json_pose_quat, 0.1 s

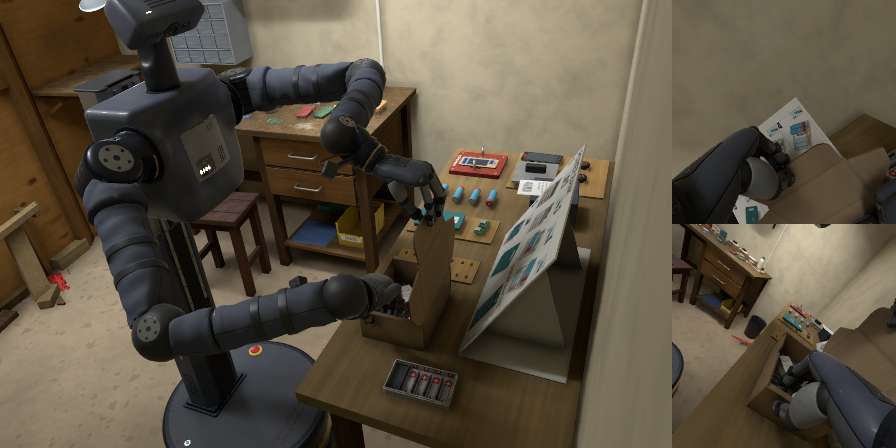R 545 -134 63, -2 21 -98, 3 98 21, 6, tips 15 33 124, 21 53 125, 4 54 126, -13 54 122, -28 54 111. L 631 -48 247, 36 -1 -93, -93 4 -36, 0, tips 16 -39 124, 22 -52 125, 4 -53 124, -12 -53 122, -28 -54 109. Base. Camera 877 -850 780, -40 74 -53, 91 41 -12
{"right": {"position": [0.545, -0.134, 0.063], "rotation": [0.014, -0.015, -0.994, -0.105], "gripper": 0.006, "thumb": [0.015, 0.033, 0.124], "index": [0.021, 0.053, 0.125], "middle": [0.004, 0.054, 0.126], "ring": [-0.013, 0.054, 0.122], "little": [-0.028, 0.054, 0.111]}, "left": {"position": [0.631, -0.048, 0.247], "rotation": [0.128, -0.681, 0.708, -0.133], "gripper": 0.000, "thumb": [0.016, -0.039, 0.124], "index": [0.022, -0.052, 0.125], "middle": [0.004, -0.053, 0.124], "ring": [-0.012, -0.053, 0.122], "little": [-0.028, -0.054, 0.109]}, "base": [0.000, 0.000, 0.000]}

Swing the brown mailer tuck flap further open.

{"right": {"rotation": [0.017, -0.019, -0.994, -0.106], "gripper": 0.000, "thumb": [0.017, 0.047, 0.120], "index": [0.020, 0.048, 0.123], "middle": [0.004, 0.050, 0.124], "ring": [-0.012, 0.052, 0.121], "little": [-0.027, 0.051, 0.110]}, "left": {"position": [0.621, -0.048, 0.238], "rotation": [0.190, -0.670, 0.690, -0.198], "thumb": [0.016, -0.054, 0.120], "index": [0.021, -0.045, 0.122], "middle": [0.004, -0.052, 0.124], "ring": [-0.012, -0.050, 0.121], "little": [-0.027, -0.052, 0.109]}}
